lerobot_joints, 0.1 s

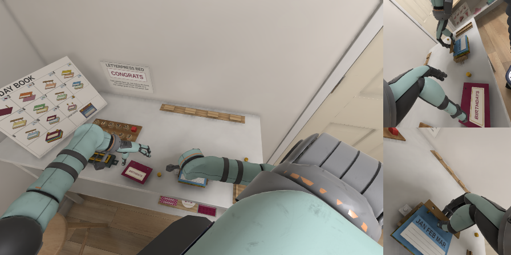R joints -3 35 -33 124 34 -125 133, 306 -282 873, -2 1 -100, 62 -78 -2, 15, tips 13 26 104, 18 53 105, 4 53 105. L joints 61 -1 -51 40 104 -77 -49, 457 -111 905, 0 0 -100, 27 96 0, 81, tips 13 10 103, 18 -89 104, 3 -90 105. Torso joints 372. Base. Head -40 49. Camera 63 -52 1500, 49 -42 -76, -64 -77 1
{"right_j1.pos": -2.5, "right_j2.pos": 35.5, "right_j3.pos": -33.4, "right_j4.pos": 123.6, "right_j5.pos": 33.9, "right_j6.pos": -124.5, "right_j7.pos": 132.8, "right_grip.pos": 18, "right_thumb_x.pos": 13.0, "right_thumb_y.pos": 25.6, "right_thumb_z.pos": 104.4, "right_index_x.pos": 17.9, "right_index_y.pos": 52.8, "right_index_z.pos": 105.1, "right_middle_x.pos": 3.6, "right_middle_y.pos": 53.1, "right_middle_z.pos": 104.9, "left_j1.pos": 60.7, "left_j2.pos": -1.0, "left_j3.pos": -51.1, "left_j4.pos": 39.7, "left_j5.pos": 103.7, "left_j6.pos": -76.9, "left_j7.pos": -49.4, "left_grip.pos": 100, "left_thumb_x.pos": 12.7, "left_thumb_y.pos": 10.3, "left_thumb_z.pos": 103.3, "left_index_x.pos": 17.8, "left_index_y.pos": -89.0, "left_index_z.pos": 104.3, "left_middle_x.pos": 3.4, "left_middle_y.pos": -89.5, "left_middle_z.pos": 105.3, "t1.pos": 372.4, "forward.pos": 0.0, "left.pos": 0.0, "turn_left.pos": 0.0, "pan.pos": -40.0, "tilt.pos": 48.7}

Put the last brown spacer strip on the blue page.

{"right_j1.pos": -2.6, "right_j2.pos": 35.2, "right_j3.pos": -33.5, "right_j4.pos": 123.4, "right_j5.pos": 33.5, "right_j6.pos": -124.8, "right_j7.pos": 133.1, "right_grip.pos": 0, "right_thumb_x.pos": 13.7, "right_thumb_y.pos": 29.8, "right_thumb_z.pos": 103.3, "right_index_x.pos": 17.7, "right_index_y.pos": 49.8, "right_index_z.pos": 104.3, "right_middle_x.pos": 3.6, "right_middle_y.pos": 52.0, "right_middle_z.pos": 104.9, "left_j1.pos": 60.7, "left_j2.pos": -1.1, "left_j3.pos": -51.1, "left_j4.pos": 39.6, "left_j5.pos": 103.7, "left_j6.pos": -77.0, "left_j7.pos": -49.4, "left_grip.pos": 100, "left_thumb_x.pos": 12.7, "left_thumb_y.pos": 10.3, "left_thumb_z.pos": 103.3, "left_index_x.pos": 17.8, "left_index_y.pos": -89.0, "left_index_z.pos": 104.3, "left_middle_x.pos": 3.4, "left_middle_y.pos": -89.5, "left_middle_z.pos": 105.3, "t1.pos": 372.4, "forward.pos": -0.1, "left.pos": -0.1, "turn_left.pos": 0.0, "pan.pos": -39.9, "tilt.pos": 48.7}
